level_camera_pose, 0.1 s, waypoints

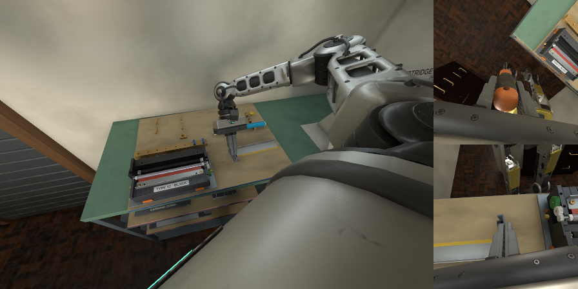R 60 429 314, 15 78 -61, -93 -11 -36, 1. L -378 131 7, 0 100 0, 79 0 61, 33. Base. Head -38 51. Camera 501, 0 78 63, 100 0 0
R515607328515578439407489464001 L405533252500600500579500561033 B500500500 E500500

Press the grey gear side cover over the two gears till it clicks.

R520607333496582443427459445000 L406533252500600500580500560000 E503499
